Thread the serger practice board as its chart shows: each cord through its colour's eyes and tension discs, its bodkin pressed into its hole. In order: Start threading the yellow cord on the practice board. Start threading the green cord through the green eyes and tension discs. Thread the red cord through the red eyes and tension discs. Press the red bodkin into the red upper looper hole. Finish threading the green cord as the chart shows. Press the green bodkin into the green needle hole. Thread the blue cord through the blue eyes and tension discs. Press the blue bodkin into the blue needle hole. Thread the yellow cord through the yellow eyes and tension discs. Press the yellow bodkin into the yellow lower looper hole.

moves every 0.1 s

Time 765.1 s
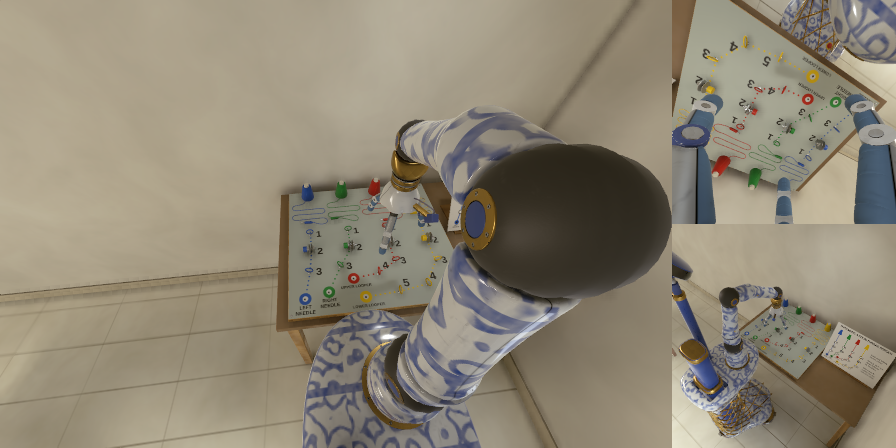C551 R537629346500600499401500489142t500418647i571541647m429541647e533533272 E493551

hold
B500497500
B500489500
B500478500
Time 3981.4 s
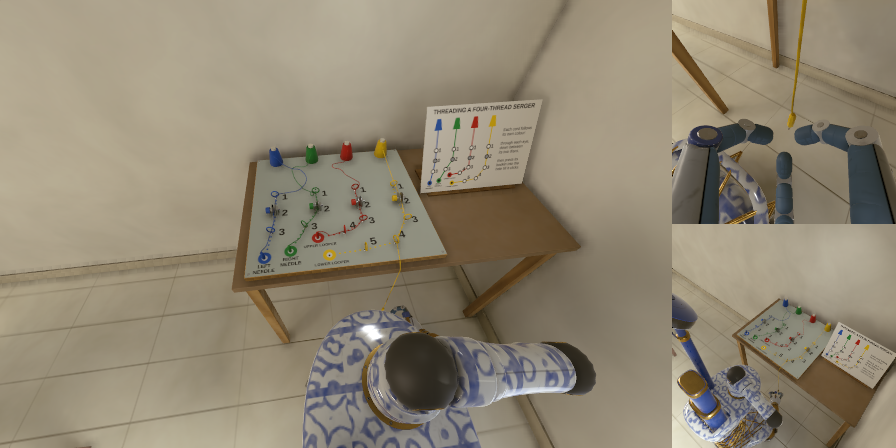C551 R552751326444554563583542537027t500478632i518511632m482511632e613643267 E494551

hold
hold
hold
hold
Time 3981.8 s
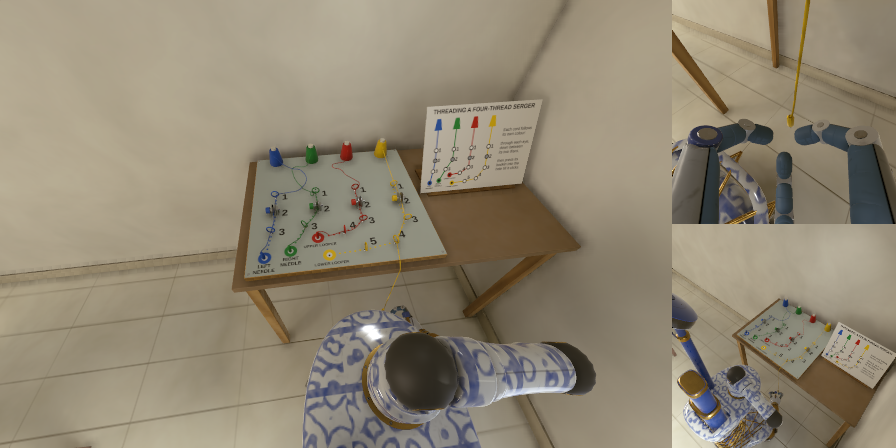C551 R552751326444554563583542537027t500478632i518511632m482511632e613643267 E494551

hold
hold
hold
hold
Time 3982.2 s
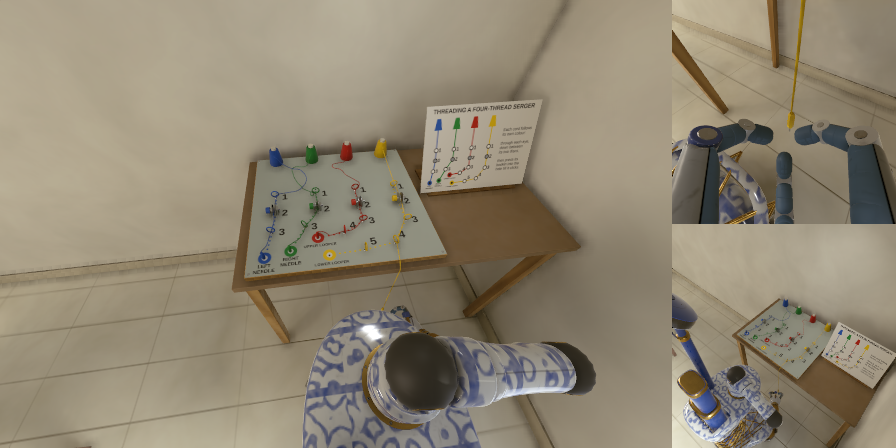C551 R552751326444554563583542537027t500478632i518511632m482511632e613643267 E494551

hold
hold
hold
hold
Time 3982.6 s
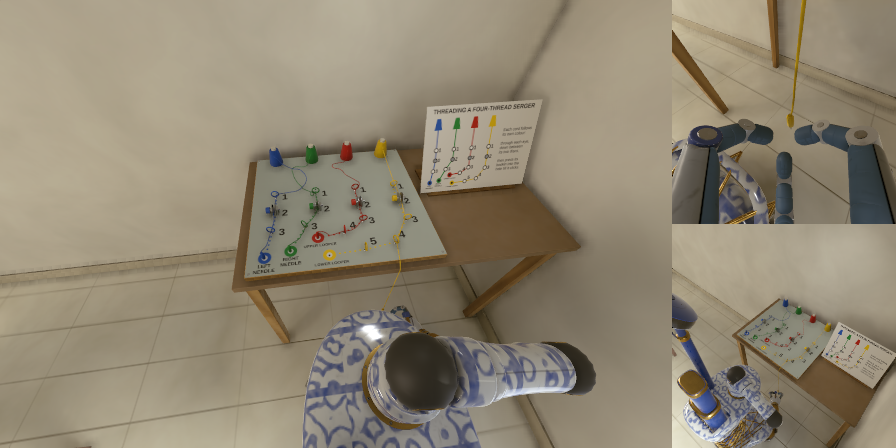C551 R552751326444554563583542537027t500478632i518511632m482511632e613643267 E494551

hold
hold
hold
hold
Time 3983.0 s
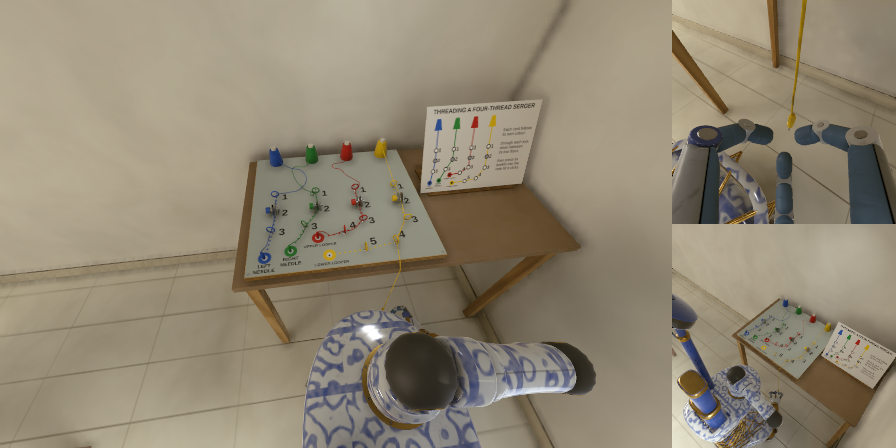C551 R552751326444554563583542537027t500478632i518511632m482511632e613643267 E494551

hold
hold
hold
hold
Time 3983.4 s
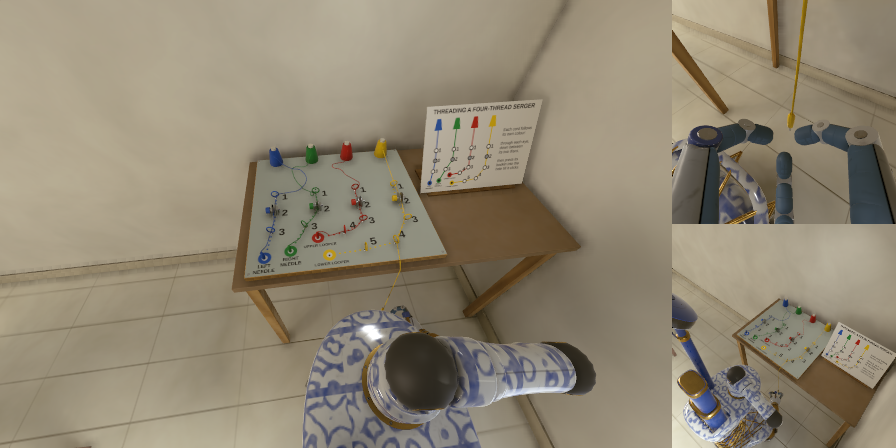C551 R552751326444554563583542537027t500478632i518511632m482511632e613643267 E494551

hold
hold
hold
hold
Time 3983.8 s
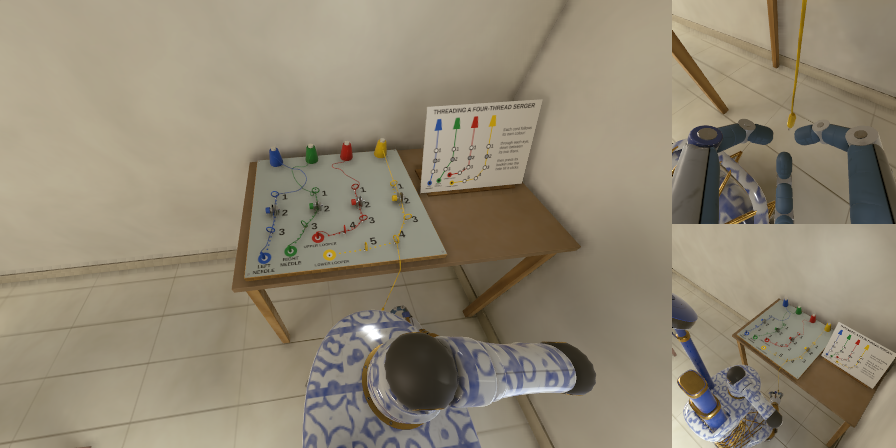C551 R552751326444554563583542537027t500478632i518511632m482511632e613643267 E494551

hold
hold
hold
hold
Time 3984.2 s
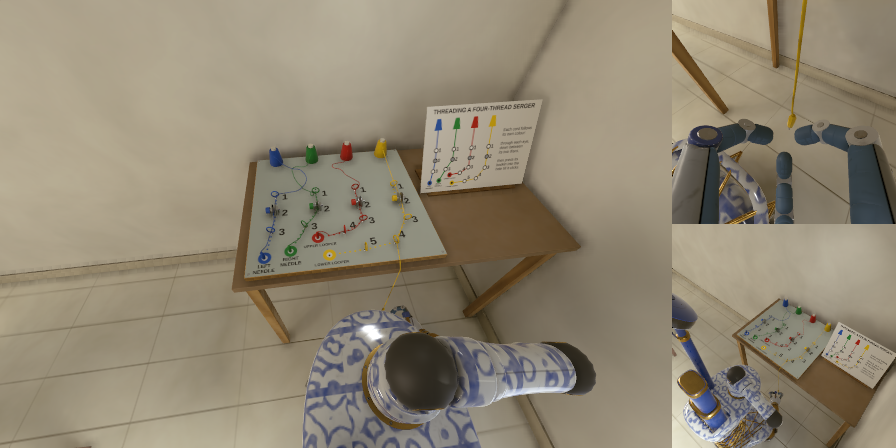C551 R552751326444554563583542537027t500478632i518511632m482511632e613643267 E494551

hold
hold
R500502503
R500504506
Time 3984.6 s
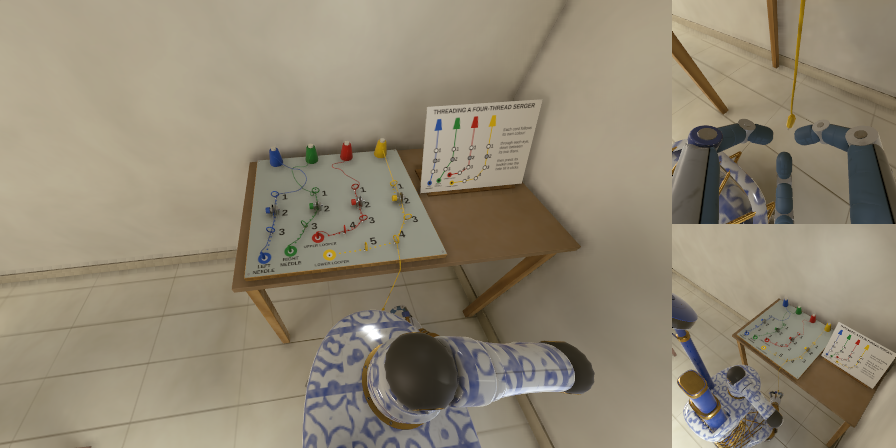C551 R552752327444554563583542537027t500478632i518511632m482511632e613644268 E494551

R500505507
R500505507
R499505507
R498505506
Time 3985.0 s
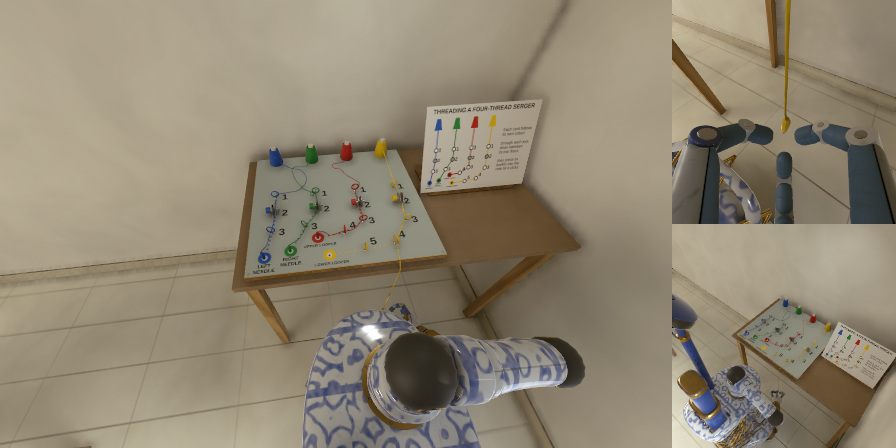C551 R552754330444554563583542537027t500478632i518511632m482511632e612646270 E494551

R498505506
R497505506
R496505506
R495504505
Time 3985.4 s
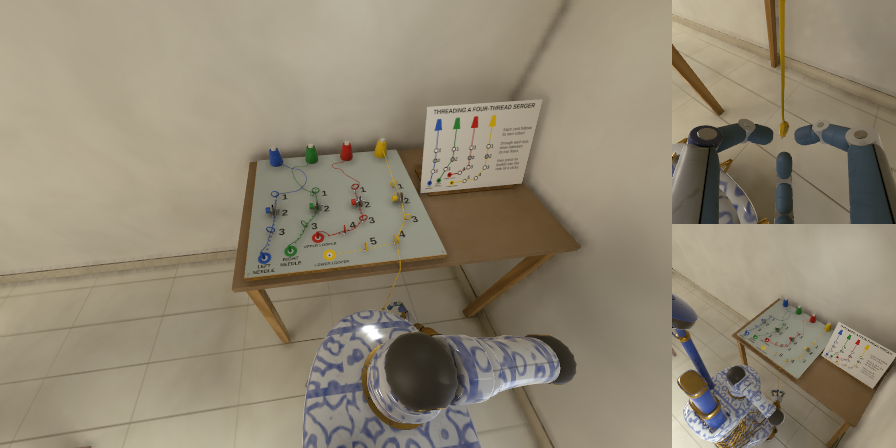C551 R550757333444554563583542537027t500478632i518511632m482511632e611648272 E494551

R496503504
R497503504
R497503503
R497503502
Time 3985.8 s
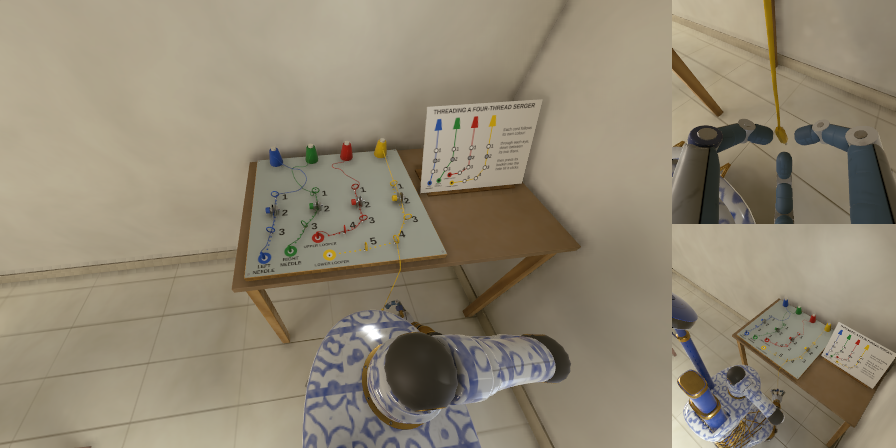C551 R549758334444554563583542537027t500478632i518511632m482511632e610650273 E494551

R498502502
R499501502
hold
hold
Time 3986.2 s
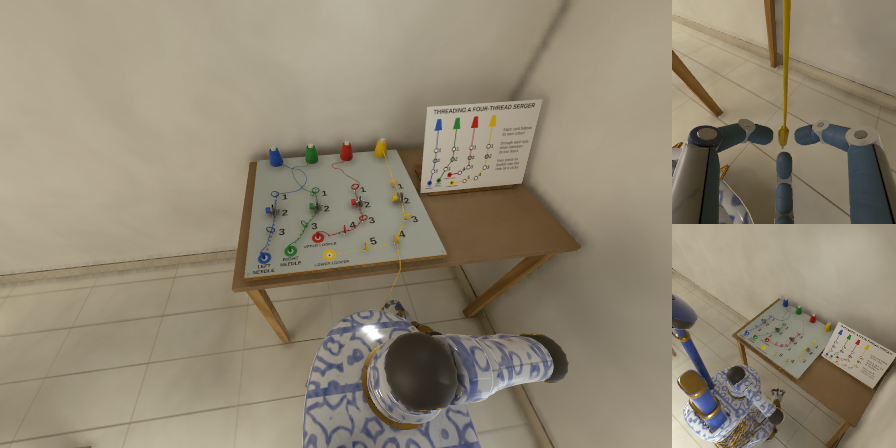C551 R548759335444554563583542537027t500478632i518511632m482511632e610651273 E494551

hold
hold
hold
hold
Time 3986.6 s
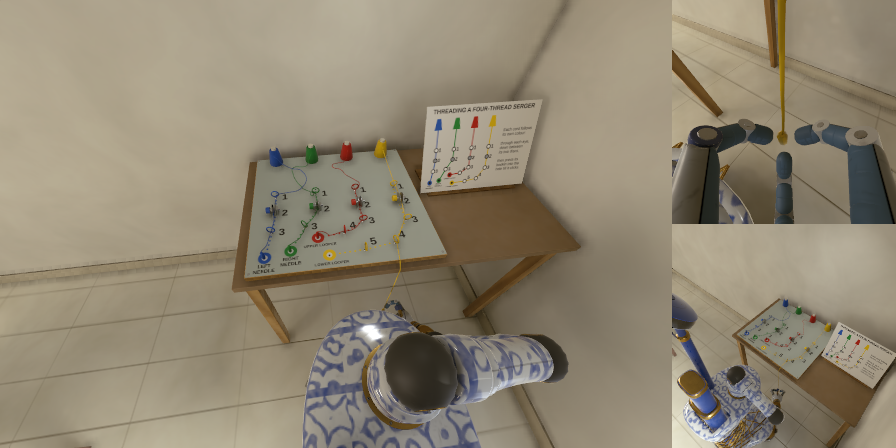C551 R548759335444554563583542537027t500478632i518511632m482511632e610651273 E494551

hold
hold
hold
hold
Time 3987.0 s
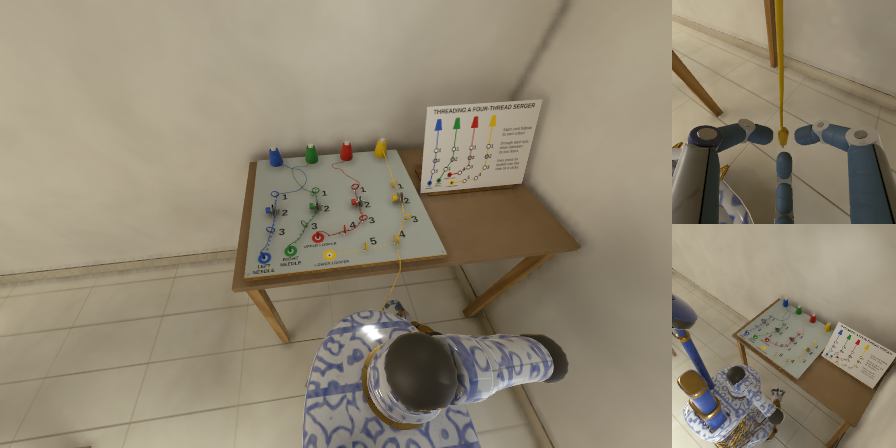C551 R548759335444554563583542537027t500478632i518511632m482511632e610651273 E494551

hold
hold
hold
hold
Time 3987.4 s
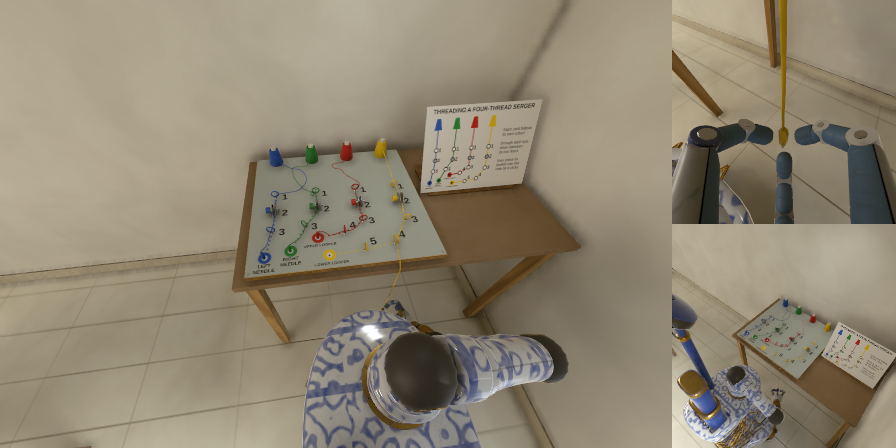C551 R548759335444554563583542537027t500478632i518511632m482511632e610651273 E494551

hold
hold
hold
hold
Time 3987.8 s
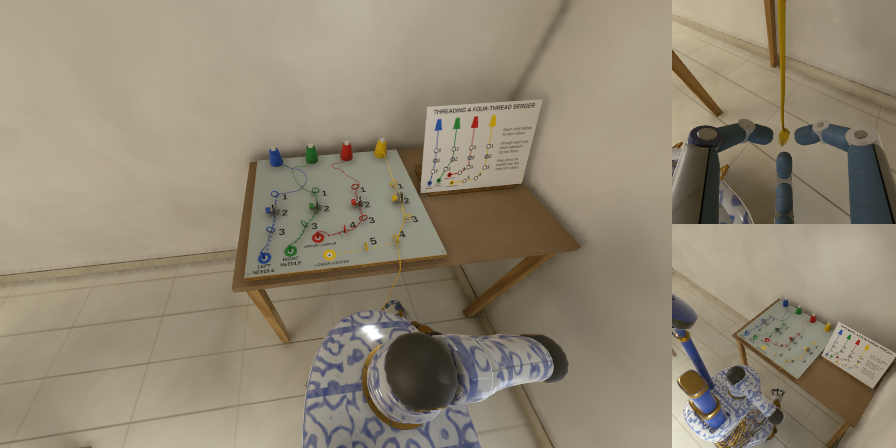C551 R548759335444554563583542537027t500478632i518511632m482511632e610651273 E494551

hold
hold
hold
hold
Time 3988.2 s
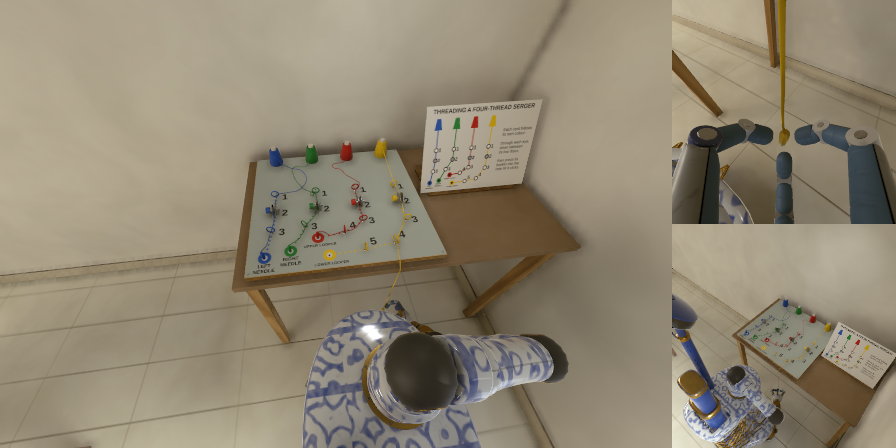C551 R548759335444554563583542537027t500478632i518511632m482511632e610651273 E494551

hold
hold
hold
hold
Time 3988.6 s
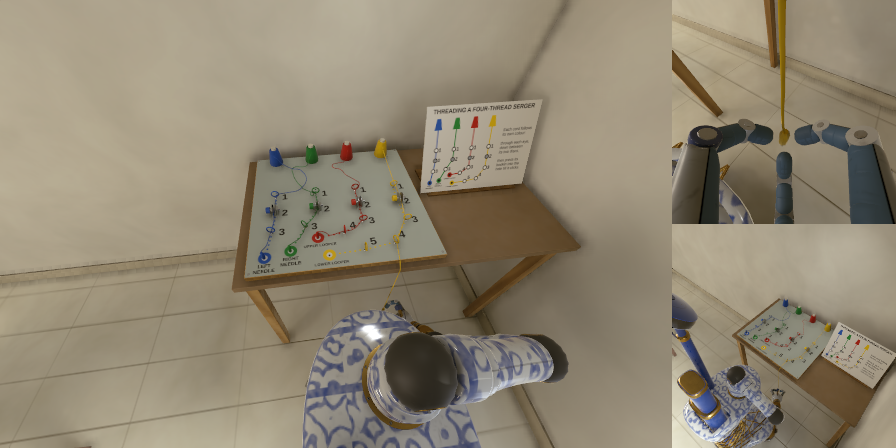C551 R548759335444554563583542537027t500478632i518511632m482511632e610651273 E494551

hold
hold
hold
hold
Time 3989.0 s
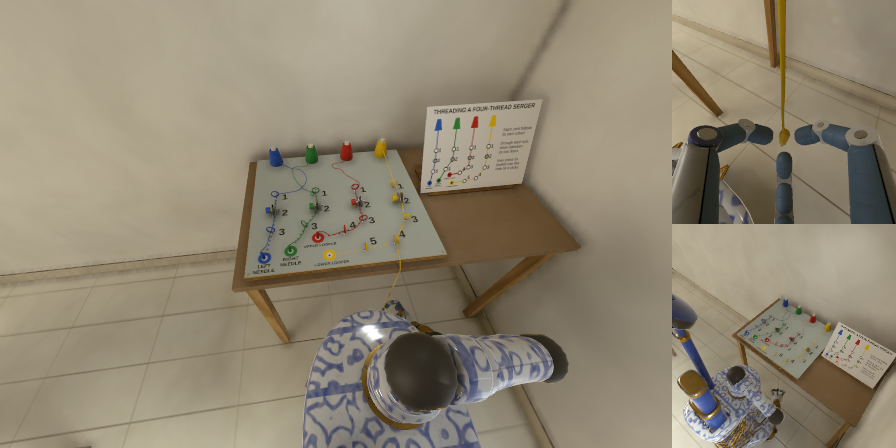C551 R548759335444554563583542537027t500478632i518511632m482511632e610651273 E494551

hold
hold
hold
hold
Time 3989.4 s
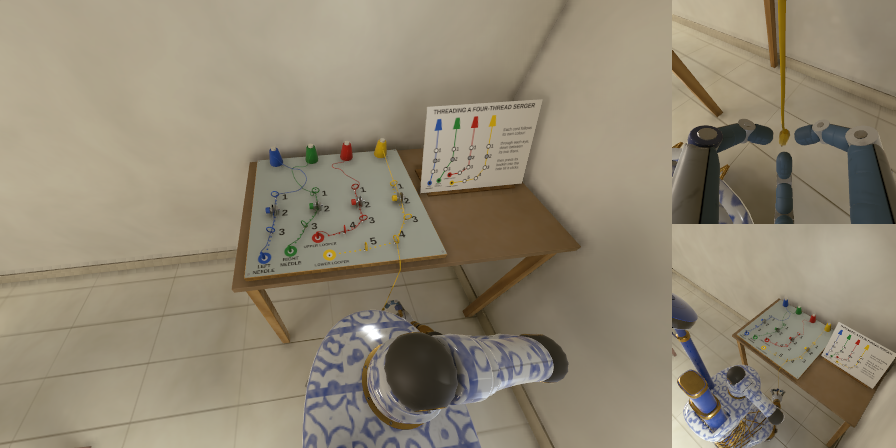C551 R548759335444554563583542537027t500478632i518511632m482511632e610651273 E494551

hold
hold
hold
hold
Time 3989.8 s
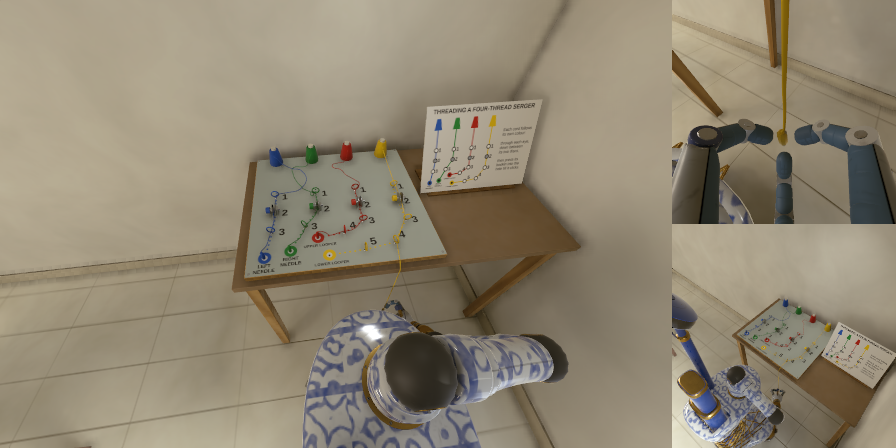C551 R548759335444554563583542537027t500478632i518511632m482511632e610651273 E494551

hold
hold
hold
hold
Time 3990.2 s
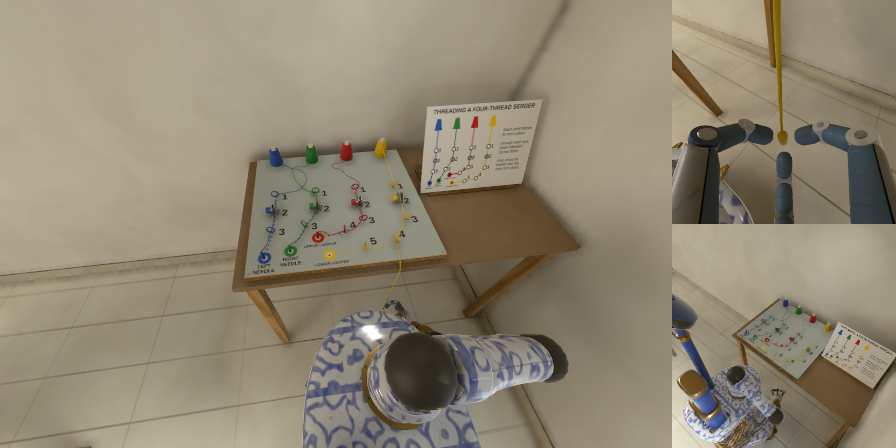C551 R548759335444554563583542537027t500478632i518511632m482511632e610651273 E494551

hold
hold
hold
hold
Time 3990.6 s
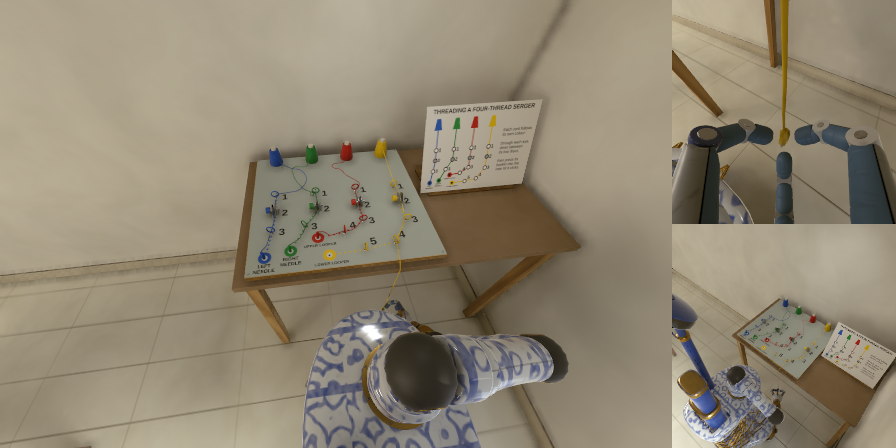C551 R548759335444554563583542537027t500478632i518511632m482511632e610651273 E494551

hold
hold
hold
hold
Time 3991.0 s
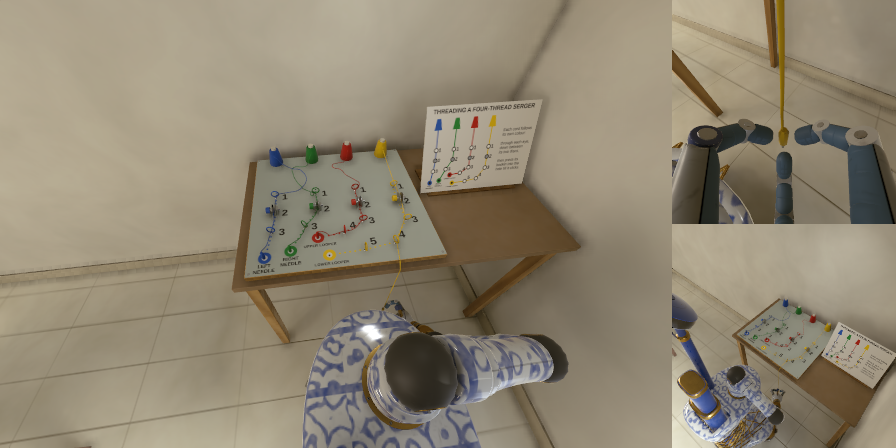C551 R548759335444554563583542537027t500478632i518511632m482511632e610651273 E494551

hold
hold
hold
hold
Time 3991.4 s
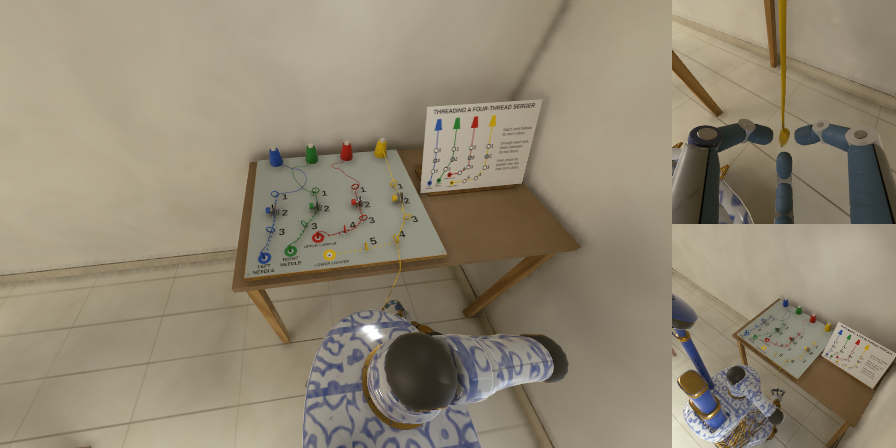C551 R548759335444554563583542537027t500478632i518511632m482511632e610651273 E494551

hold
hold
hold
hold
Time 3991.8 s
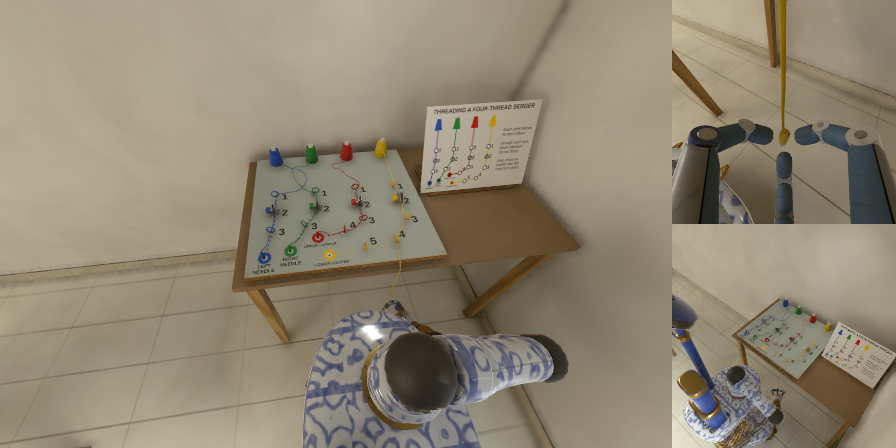C551 R548759335444554563583542537027t500478632i518511632m482511632e610651273 E494551

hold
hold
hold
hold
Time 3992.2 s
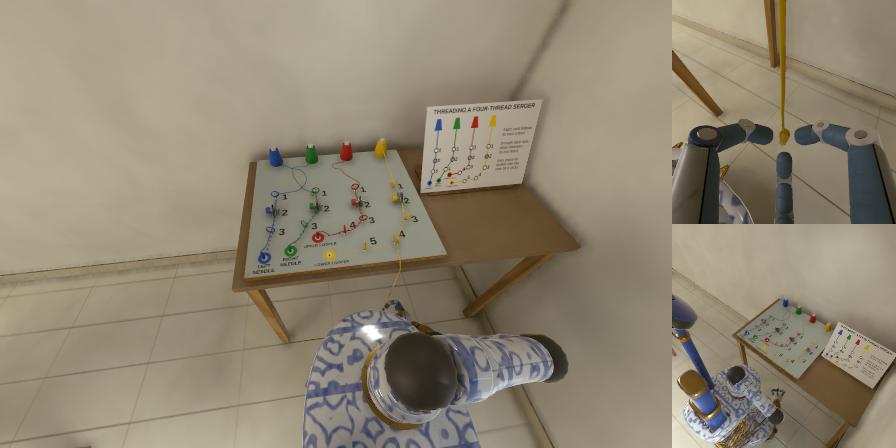C551 R548759335444554563583542537027t500478632i518511632m482511632e610651273 E494551

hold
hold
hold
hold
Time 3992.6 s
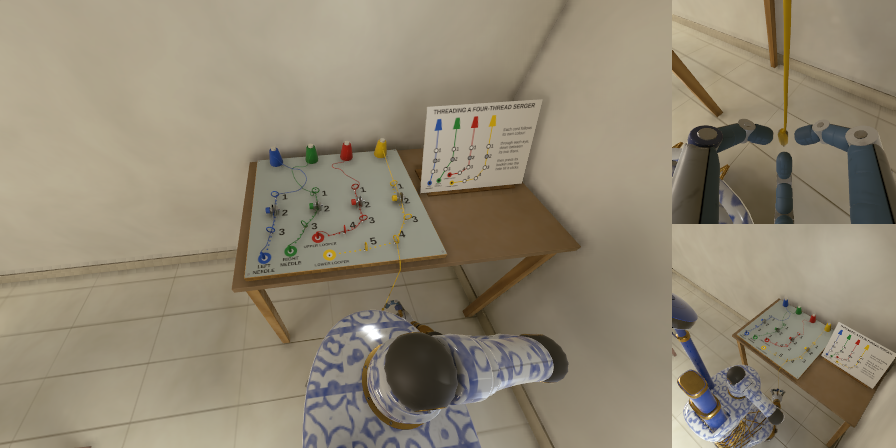C551 R548759335444554563583542537027t500478632i518511632m482511632e610651273 E494551

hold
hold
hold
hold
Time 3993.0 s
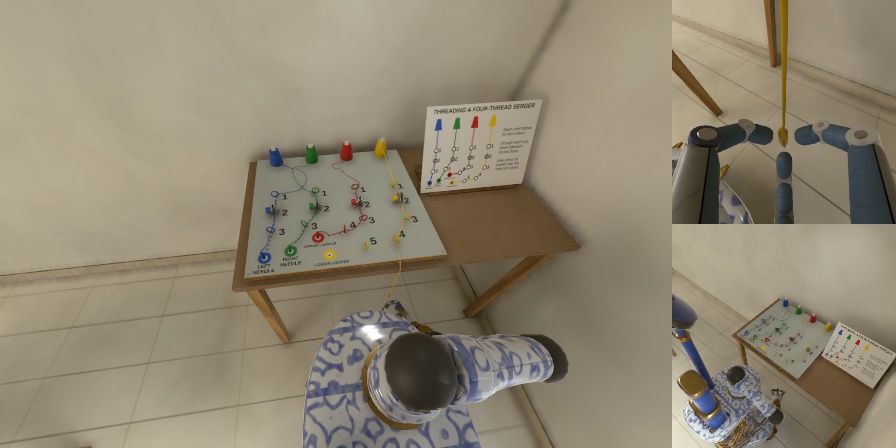C551 R548759335444554563583542537027t500478632i518511632m482511632e610651273 E494551

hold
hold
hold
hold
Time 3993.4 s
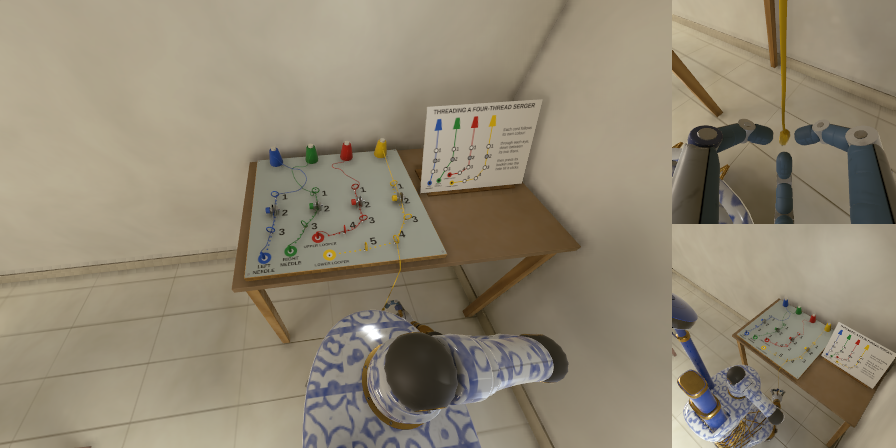C551 R548759335444554563583542537027t500478632i518511632m482511632e610651273 E494551

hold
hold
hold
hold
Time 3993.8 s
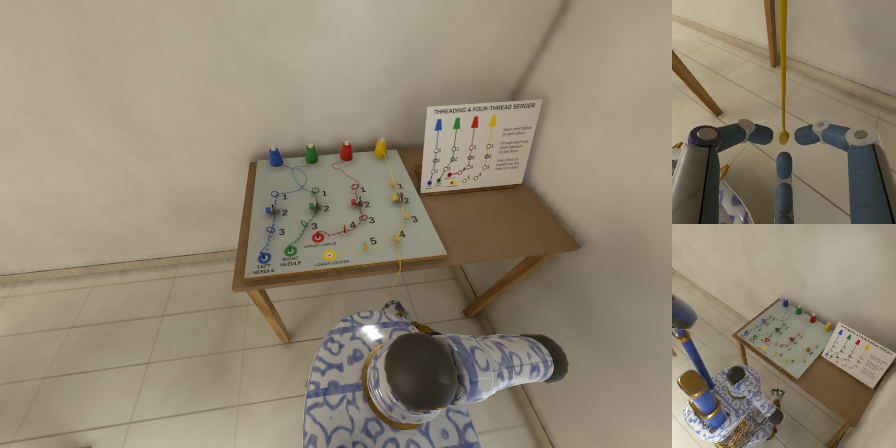C551 R548759335444554563583542537027t500478632i518511632m482511632e610651273 E494551

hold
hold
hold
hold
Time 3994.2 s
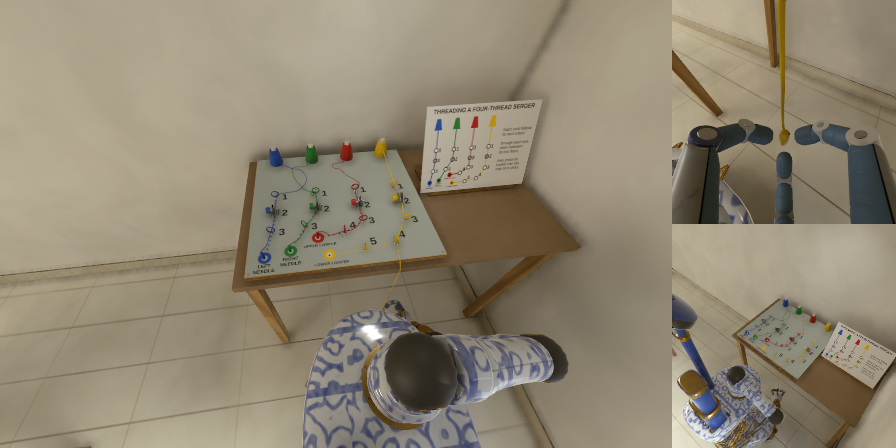C551 R548759335444554563583542537027t500478632i518511632m482511632e610651273 E494551

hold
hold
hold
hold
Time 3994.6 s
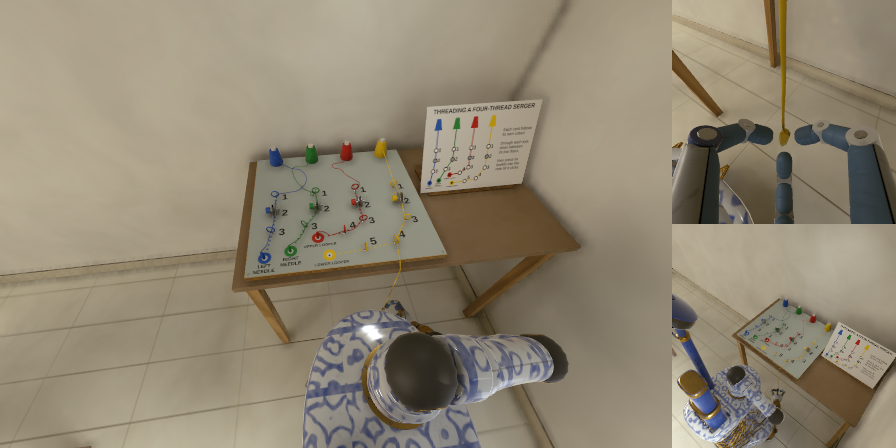C551 R548759335444554563583542537027t500478632i518511632m482511632e610651273 E494551

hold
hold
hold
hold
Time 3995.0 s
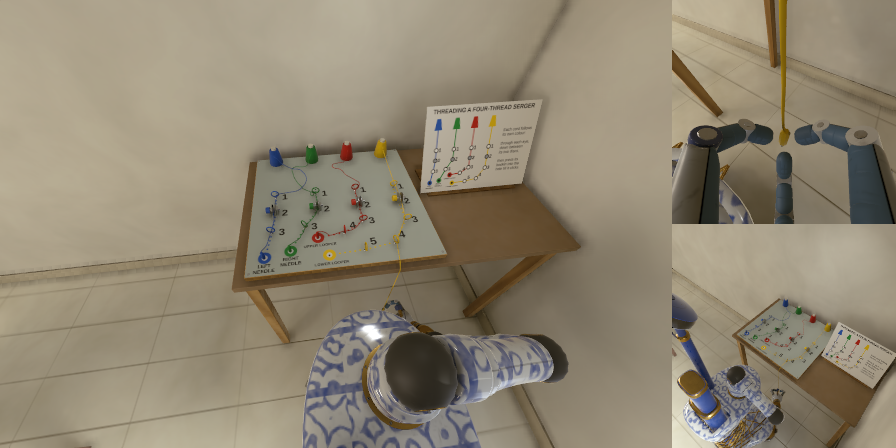C551 R548759335444554563583542537027t500478632i518511632m482511632e610651273 E494551

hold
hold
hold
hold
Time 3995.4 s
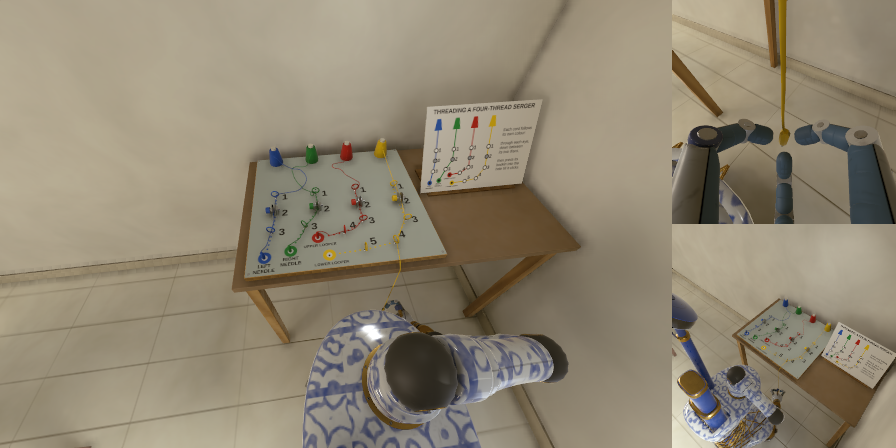C551 R548759335444554563583542537027t500478632i518511632m482511632e610651273 E494551

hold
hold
Rt500506500i496497500m504497500
hold
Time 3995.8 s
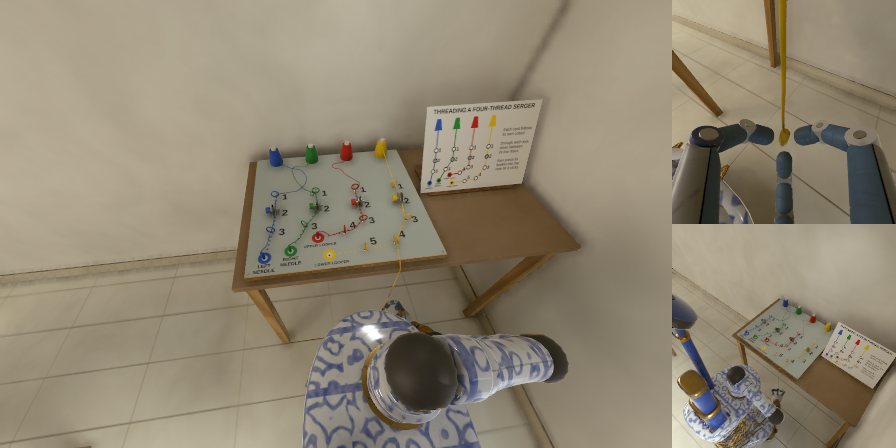C551 R548759335444554563583542537023t500481632i517510632m483510632e610651273 E494551

hold
Rt500504500i496498500m504498500
Rt500503500i496498500m504498500
Rt500501500i498499500m502499500
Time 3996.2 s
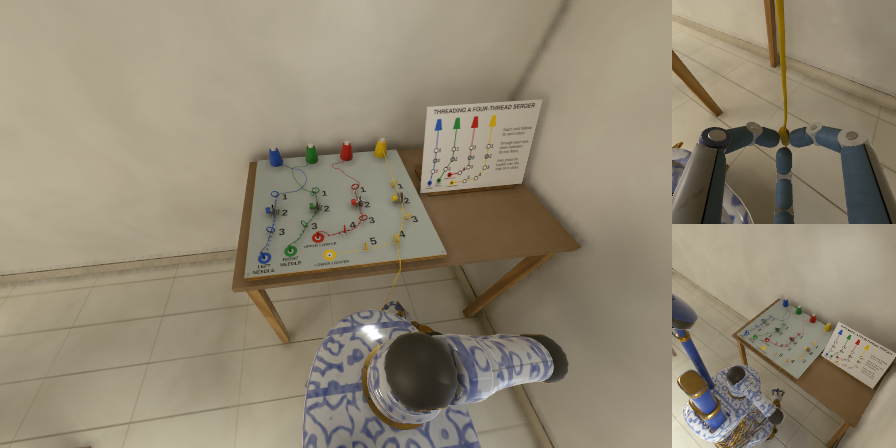C551 R548759335444554563583542537012t500486633i512507633m488507632e610651273 E494551

Rt500501499i498499499m502499499
Rm502499499
Ri498498499
hold
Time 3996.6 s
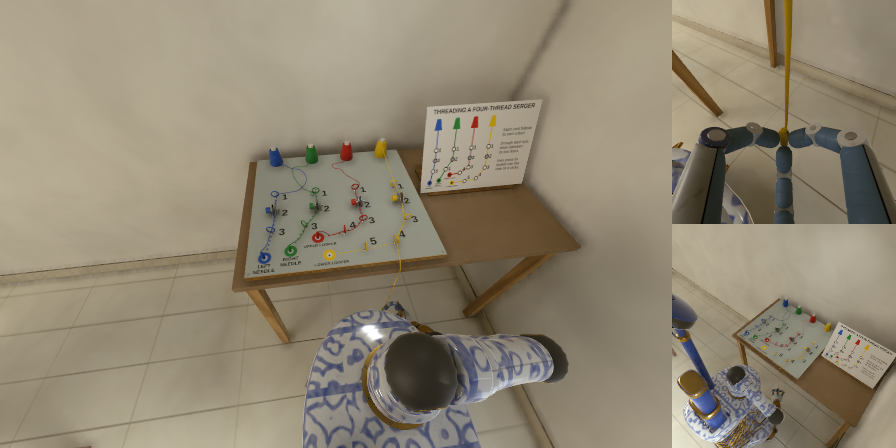C551 R548759335444554563583542537011t500486632i512507632m489506632e610651273 E494551

hold
Rt500502500
hold
hold
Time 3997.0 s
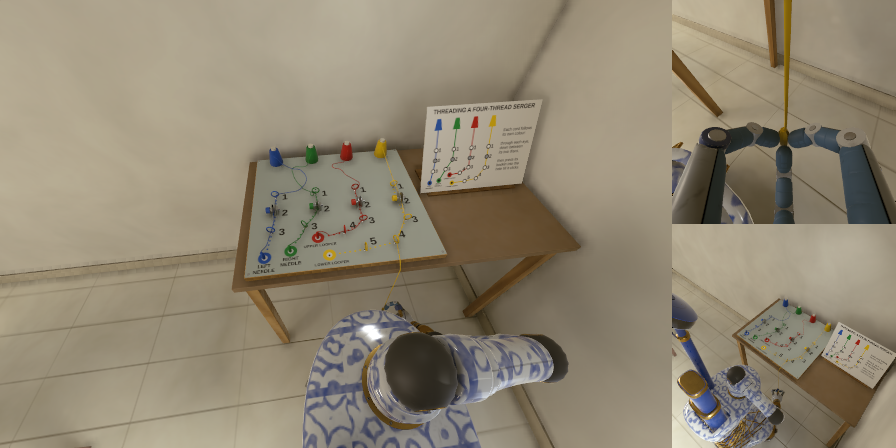C551 R548759335444554563583542537010t500486633i511507633m490506631e610651273 E494551

hold
hold
hold
R500495499
R501489498
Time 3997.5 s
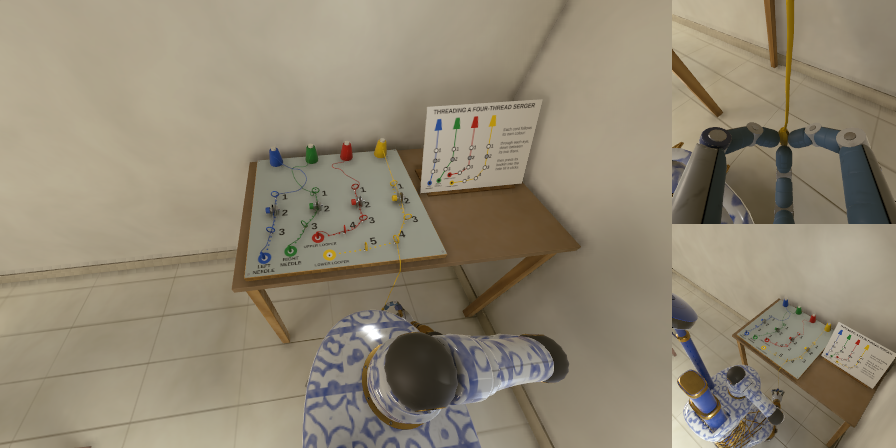C551 R548758335444554563583542537010t500486633i511507633m490506631e610651273 E494551

R502485498
R502483497
R504481496
R505478495500499500500
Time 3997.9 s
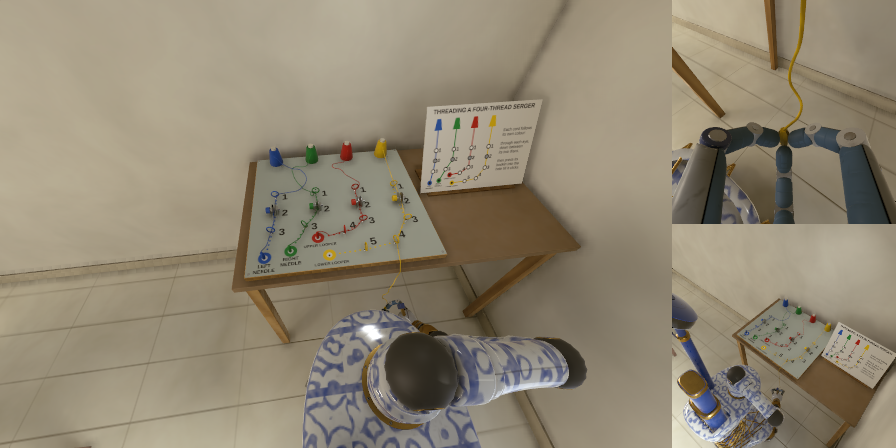C551 R550750333445555563583542537010t500486633i511507633m490506631e613644269 E494551

R507475494e508473502
R509474493499499500500e508469502
R510474492499498500500
R511474492500498500500
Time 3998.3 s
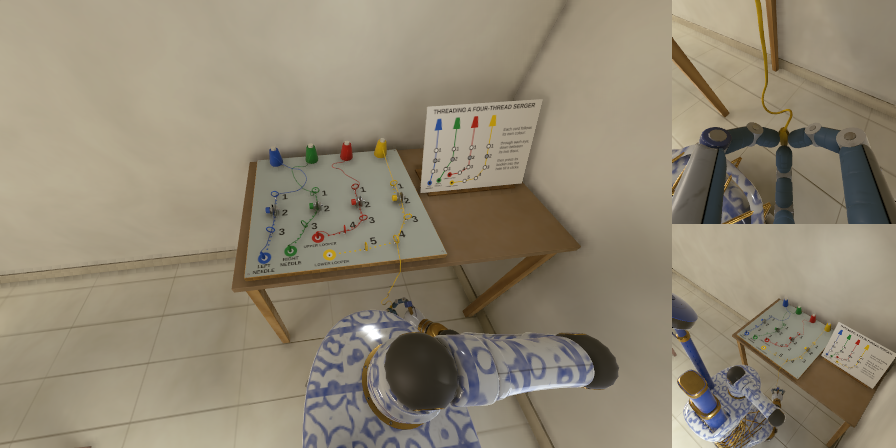C551 R554739330444556561583542537010t500486633i511507633m490506631e616631269 E494551

R511474492500498500500
R512475492500498500500
R511474493499498499500
R510473494498497499500
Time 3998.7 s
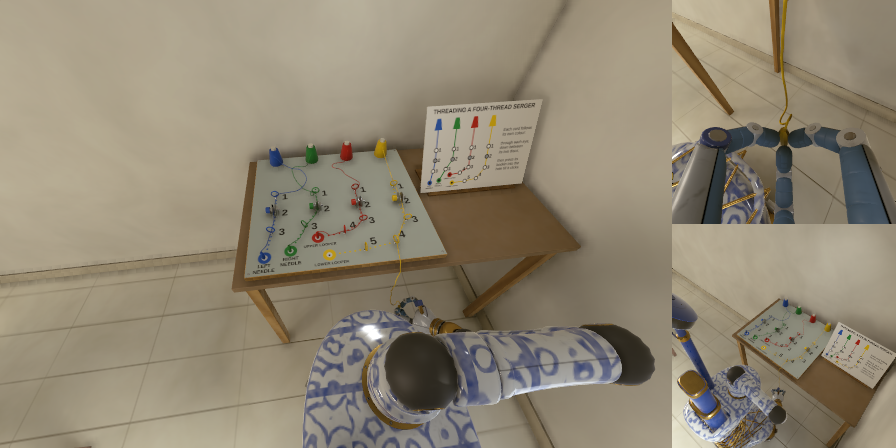C551 R559728326443557559582541539010t500486633i511507633m490506631e618617269 E494551

R510473495498496498500
R510473496498496498500
R509472497498496498500
R508472497498496498500
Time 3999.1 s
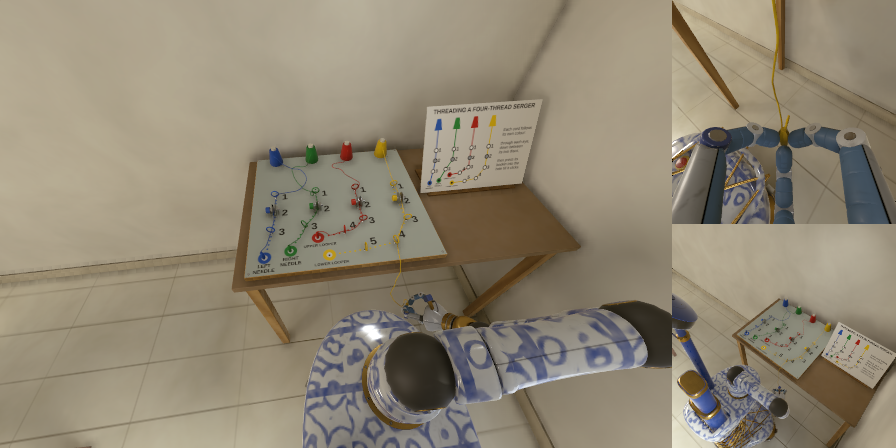C551 R563716324442561554582540542010t500486633i511507633m490506631e615600273 E494551

R508472498498496498500
R508471498498497498500
R507471498498496498500
R507472498498496498500
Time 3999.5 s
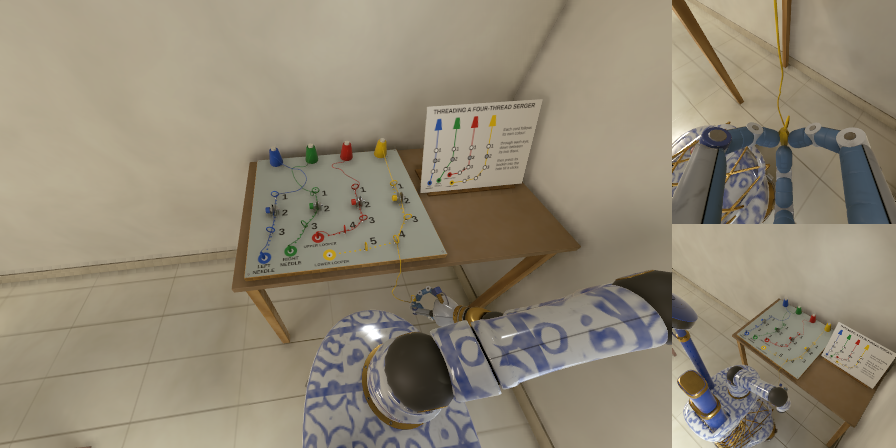C551 R566703323442565549581538545010t500486633i511507633m490506631e609583278 E494551

R507472498497495497500
R507471498497494496500
R506471499497493494500
R505471498496492493500
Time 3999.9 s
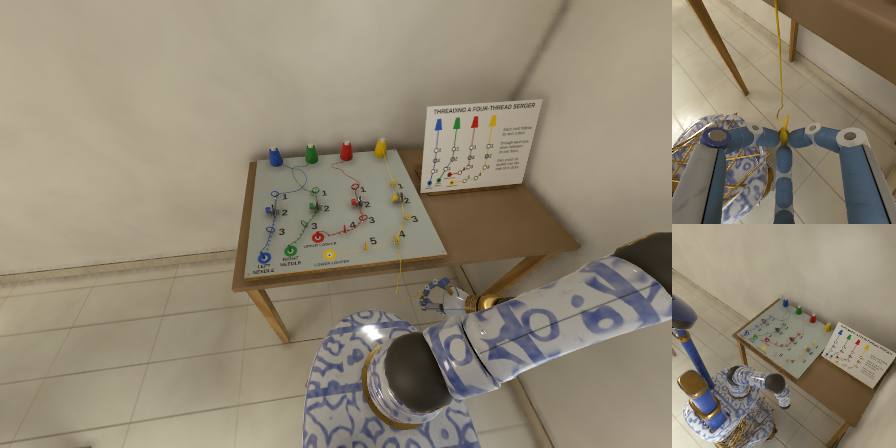C551 R569691322443571541580534550010t500486633i511507633m490506631e598566282 E494551

R505471498495492493500
R504470499495492494500
R503470500496492494500
R501471502496492493500
